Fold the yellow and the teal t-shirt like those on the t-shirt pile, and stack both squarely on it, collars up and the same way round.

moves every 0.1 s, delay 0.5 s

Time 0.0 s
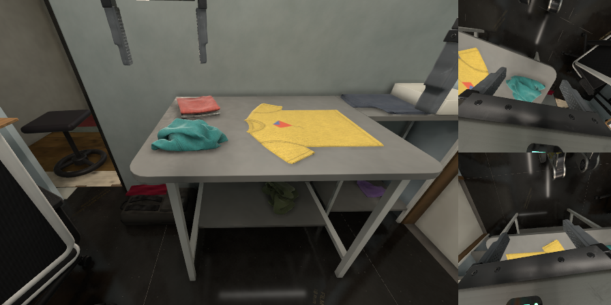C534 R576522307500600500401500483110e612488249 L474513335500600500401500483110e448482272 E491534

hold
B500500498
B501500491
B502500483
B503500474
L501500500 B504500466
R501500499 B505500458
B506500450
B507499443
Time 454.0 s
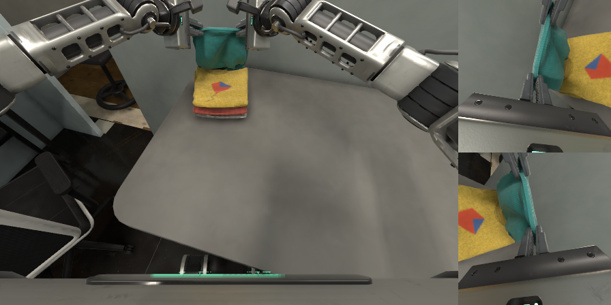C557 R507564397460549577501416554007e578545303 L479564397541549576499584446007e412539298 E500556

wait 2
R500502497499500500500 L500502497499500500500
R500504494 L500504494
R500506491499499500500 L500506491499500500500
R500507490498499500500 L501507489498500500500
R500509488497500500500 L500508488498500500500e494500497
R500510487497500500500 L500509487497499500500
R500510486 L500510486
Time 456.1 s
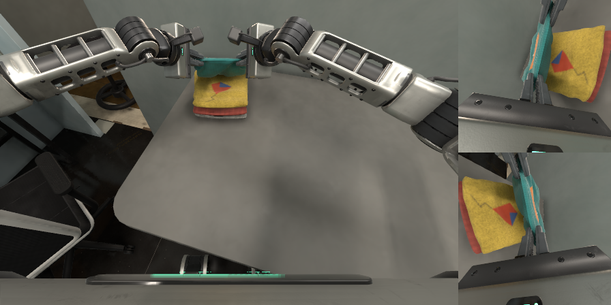C557 R507578379459559569500424565007e586552297 L480578379541559569500576435007e404544292 E500556

R500512488495500500500 L500512488495500500500
R500511489496500500500 L500511488496500500500
R500510490496500500500 L499510490496500500500
R500509492496500500500 L500508492497500501500
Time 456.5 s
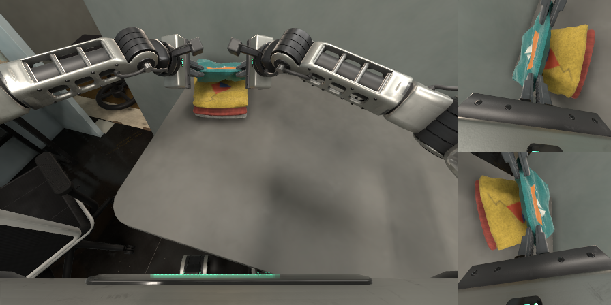C557 R507583373459564565500428570007e588554295 L480583374541563565500572431007e402545291 E500556

R500506494 L501506494498500501500
R500503497 L500504497498500500500
R500501499499500500500
L500500500
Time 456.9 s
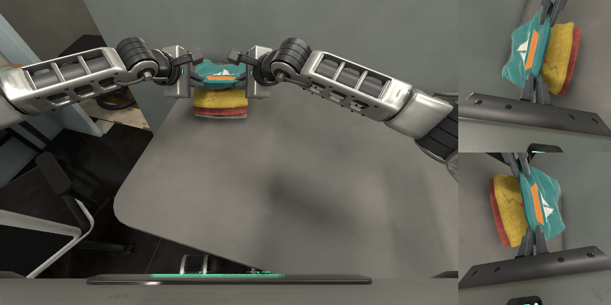C557 R507588369459568561500433574007e589556294 L479588369541568561500567426007e401547289 E500556

hold
hold
hold
hold
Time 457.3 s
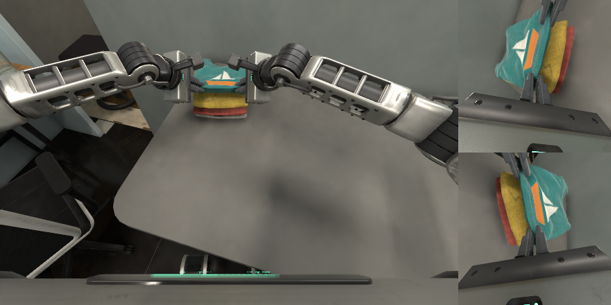C557 R507590367459569560500435576007e589556294 L480590367541569559500565424007e401547289 E500556

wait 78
R500500499501500500500 L500500499502500500500
R500500498503500500500 L500501498503500500500
R500502497505500500500 L499502497504500500500
R500502496506500500500 L500501496506500500500
R500502495506500500500 L500501496507500499500
R500502495506500500500 L500502496507500499500
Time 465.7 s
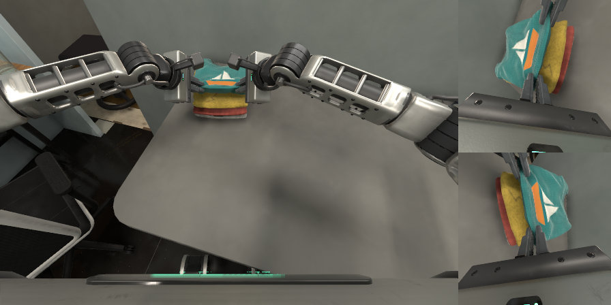C557 R507590367459569560500435576007e589556294 L480590367541569560499566424007e401547289 E500556

R500502496507500500500e504504495 L500502496507500500500
R500501496507500500500 L500501495506500500500
R500501496505500500500 L500501496505499500500
R500501497503500500500 L500501498503500500500e499502498
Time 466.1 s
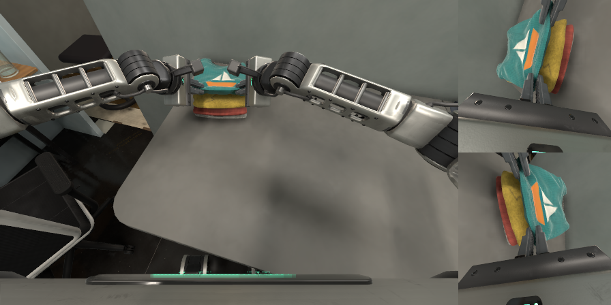C557 R507590366459564565500429570007e591559291 L480590365541564565499571430007e399550286 E500556

L500500499502500500500e499499500
hold
hold
hold
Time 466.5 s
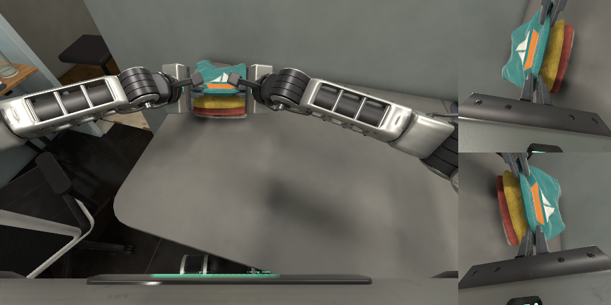C557 R507591364459557571500422563007e592561289 L480591364541558571500578437007e398554283 E500556

hold
hold
hold
hold
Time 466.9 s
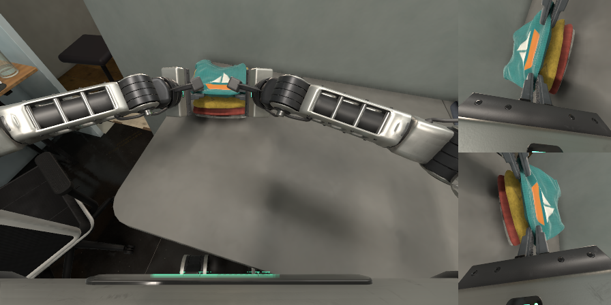C557 R507591363459556572500421561007e593562289 L480591363541556572500579439007e398553283 E500556

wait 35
R500500500501500500517 L500500500500500500517
hold
hold
hold
R500500499 L500501499
R501500497 L500501497
R502501495 L499501495
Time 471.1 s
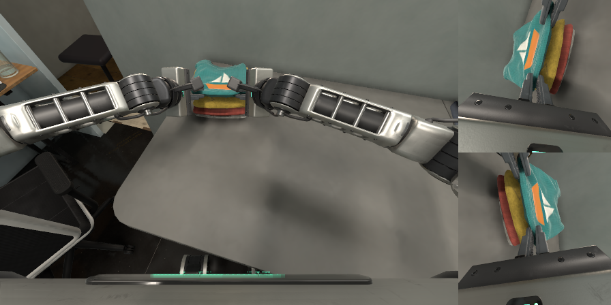C557 R507591363459556572500421561024e593562288 L480591363541556572500579439024e398553283 E500556

R502501493 L498501493499500500500
R503500491 L497501491
R503500490499500499500 L497501490
R503500489 L497500489
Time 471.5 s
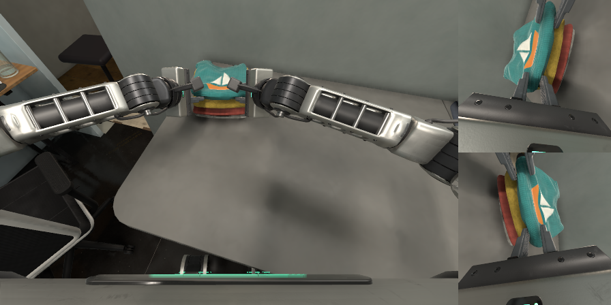C557 R507591363459556573500421561024e593562288 L480591363541556572500579439024e397553283 E500556

R503501489 L497500489499501500500
R504500489499500500503 L497499490
R503497489498500500500 L497497490498500500500
R503496490497500500500 L495497490497500500503
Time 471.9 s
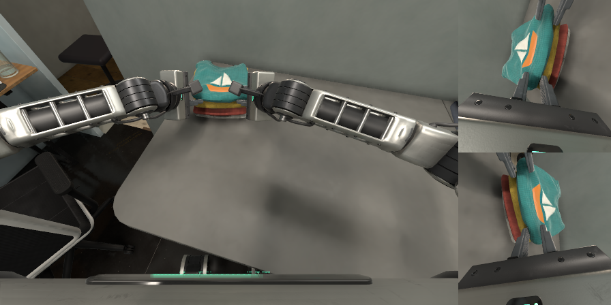C557 R509591359460556573500421561024e595562287 L479591359541556572500579438024e396554281 E500556

R502494491497500500500 L493495490497500500500
R501493491498500500500 L492495491497499501500
R500493491498500500500 L491495492
R498495493 L490495494498500500500
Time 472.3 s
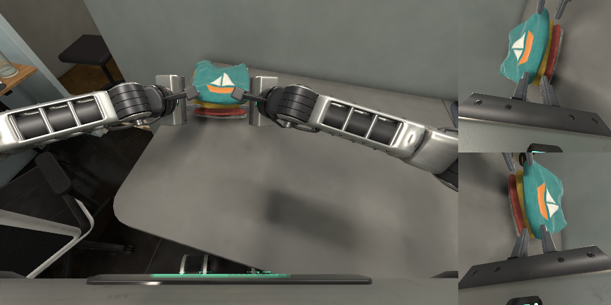C557 R510591354460557572500422562027e597562284 L478591355542557571499578437024e393553279 E500556

R497495495499500499500 L488497496
R496499499500500499500 L496500499500500499500 B500500500
hold
hold
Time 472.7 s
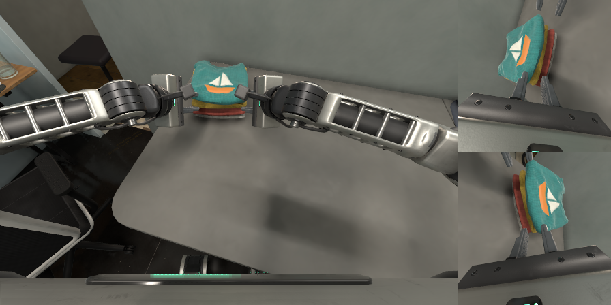C557 R511589350459559569500424565027e599561284 L477589350541560568499575434027e390551278 E500556

hold
hold
L497500500500500499500
Le500495502
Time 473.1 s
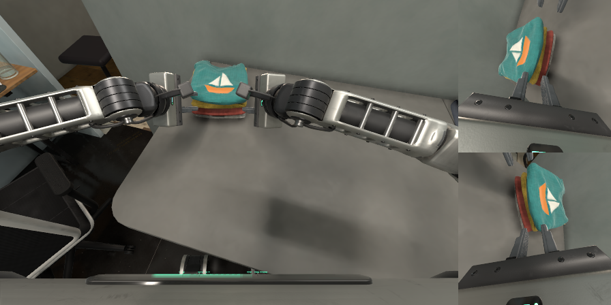C557 R511588349459560569500425566027e599560284 L477587350542561568499575434027e390550278 E500556

Le499491503
Le498489503
hold
R502499500
hold
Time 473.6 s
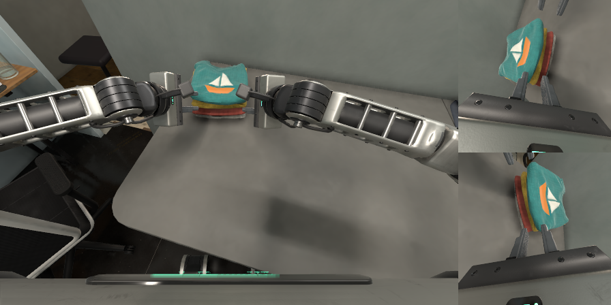C557 R511588350459560569500425566027e599561284 L477587350542560568499575434027e390550278 E500556

R499500500
hold
E510496
E533489
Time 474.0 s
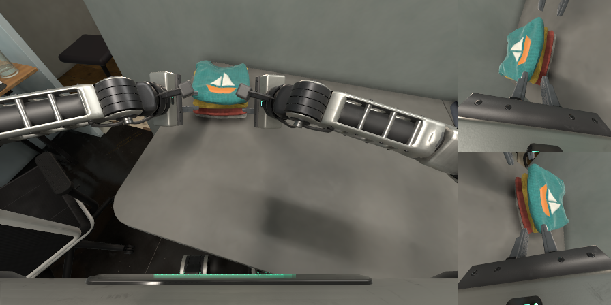C557 R512588349460560569500425566027e600560284 L477587350543560568499575434027e391547279 E500556

E565478
E598468
E624459
E640454
E644453
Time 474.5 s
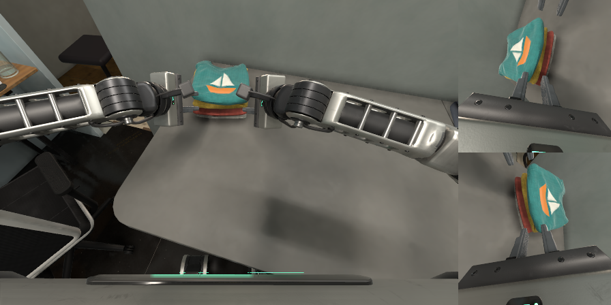C556 R514588349461560570501425566027e601561282 L480588350544560567498575434027e392547281 E501556

E636455
E617461
E587471
E552483
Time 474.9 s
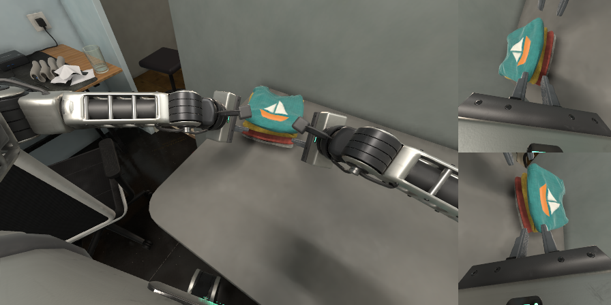C548 R562591331493560579528425559027e613564234 L531590346568560543471575440027e422550320 E526548

hold
hold
hold
hold
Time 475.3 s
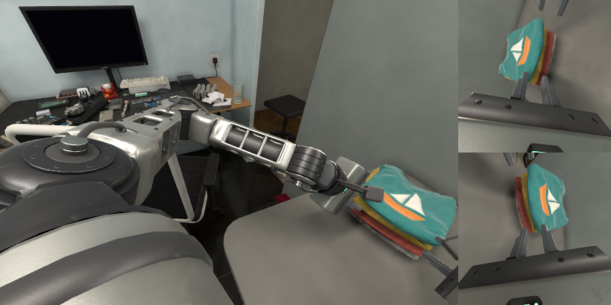C538 R605595285534560572554425537027e601567175 L586594314580560503445575463027e478554345 E555538

hold
hold
R502495502 L502495501
R504489505500500500503 L505490503500499500503
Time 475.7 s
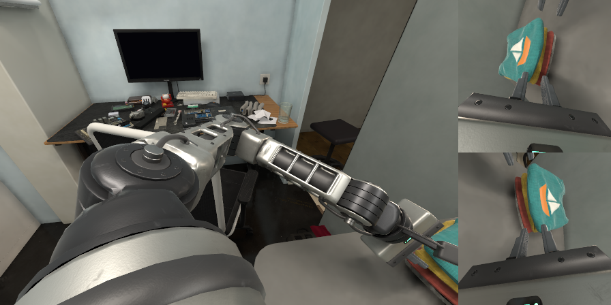C535 R614596266546560565560425527027e590569158 L600596297579560489439575473027e500555347 E566534

R507484508 L508485504
R510482510500500501500 L512483505500499501500
R514480511 L516481507
R517479512500500501500 L518480508
R520479512 L520480508
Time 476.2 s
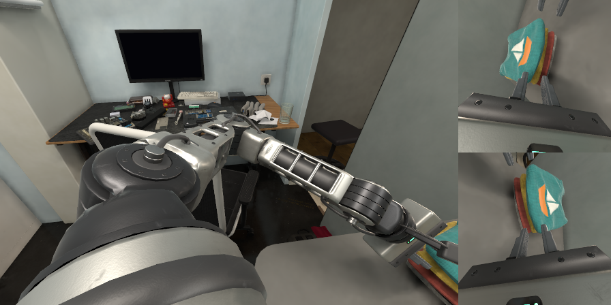C535 R614595266546560565560425527027e590568158 L601594297579560489439575473027e500555347 E566534

R521481512500500501504 L523481508500500501504
R523483511 L524483509
R523484511500500500504 L524484509
R524486511499500500500 L525486509
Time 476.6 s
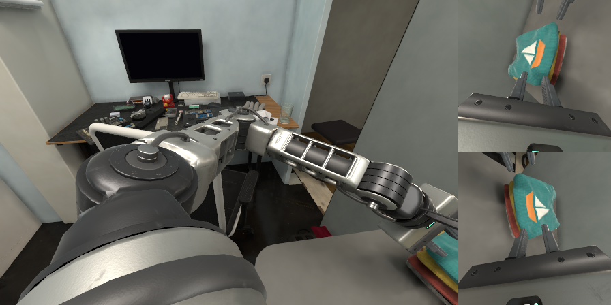C535 R620586271545561565561426527030e594563164 L607585300579561490439574473030e505550347 E566534

R525488512499500501500 L526487510500500501503
R526489512 L527489511
R527490512500500501503 L527491511500499501500
R527492511 L527492511499499501500e518491489
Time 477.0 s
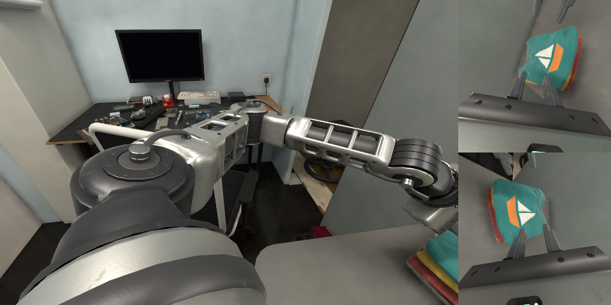C535 R630578276545562565562426527035e597558171 L618578304578562490438574473034e512546345 E566534

R526493511500500501500 L526493512499500501500
R525494510 L525494512
R522496510499500501500 L522496510500500501503
R518497508 L518497508
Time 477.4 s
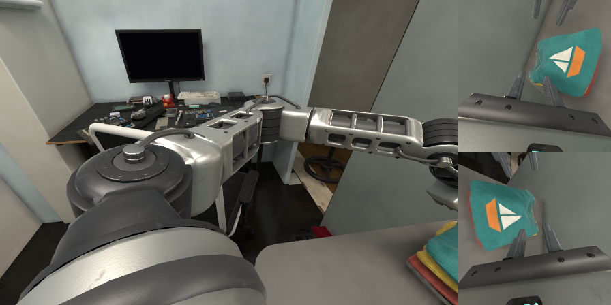C535 R640573281544563564563427528038e598555176 L628573308577563490437573472037e518543342 E566534

R514498505500500500503 L513498506
R508499502 L507499504
R502500501 L502500501500500500500
hold
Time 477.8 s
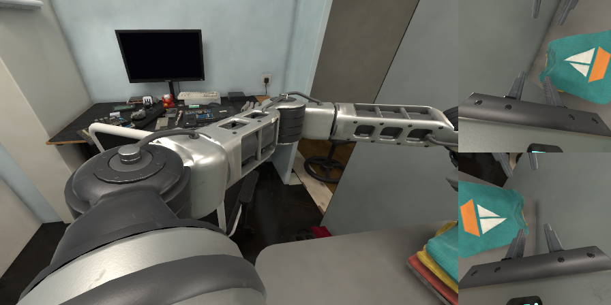C535 R651571286543564564564429528038e599550185 L639571313576564489436571471039e526540336 E566534

L500500500
hold
hold
E498500
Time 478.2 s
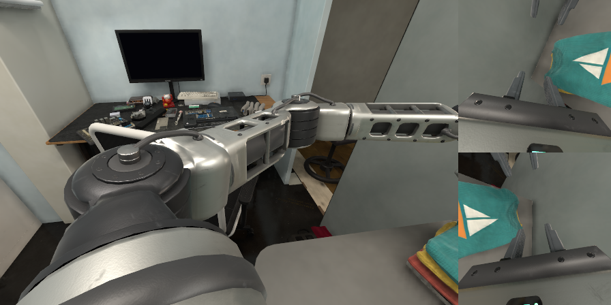C535 R656570288542564564564429529041e599548191 L644570315576564489436571472040e531540332 E566534

E484503
E458509
E425517
E394523
E371528
E358531
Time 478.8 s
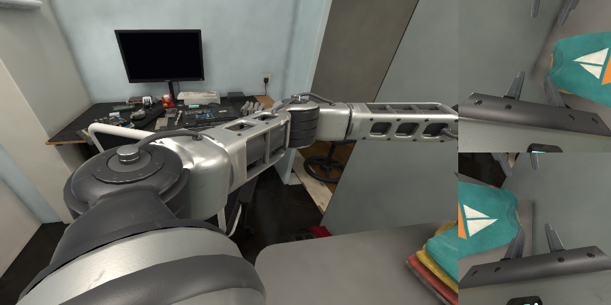C535 R655570291541564564564429530041e599548193 L643570317576564490436571470040e530540333 E565535

E357531
E368529
E391524
E423517
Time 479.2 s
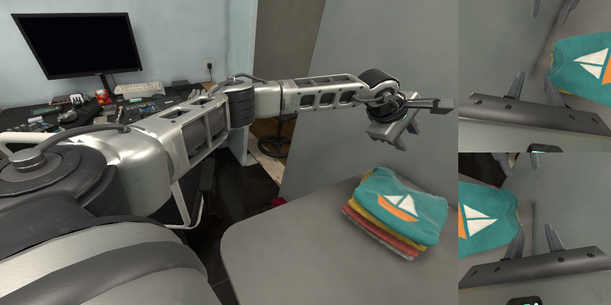C539 R627568337519564574551429549041e605546226 L606568358575564515449571452040e494538337 E546539

hold
hold
hold
hold
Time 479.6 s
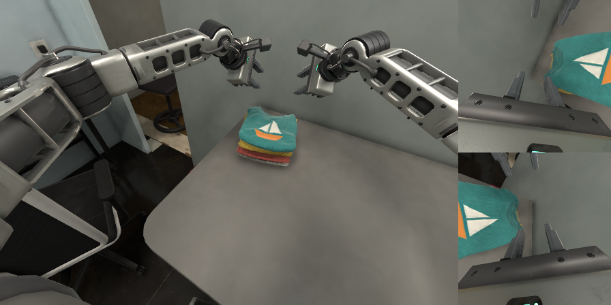C547 R542565390473564572514429569041e587543286 L513565396553564555485571431040e433535315 E512546

hold
hold
hold
R500493498500500500504 L500494497500500500505
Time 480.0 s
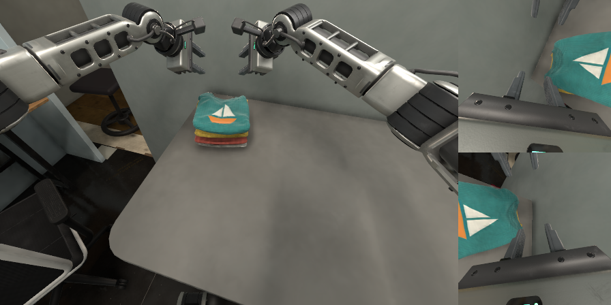C549 R509564396459564565500429570041e573542303 L479564396541564565500571429040e417534300 E500549

R501486495499500500513 L500487494500500500514
R503480490 L500480491
R503477486500500500512 L501477487499500500512
R504475482500500500500 L503475482
R505475479499501500511 L503475478499500500511
R505476475 L503476475499500500500
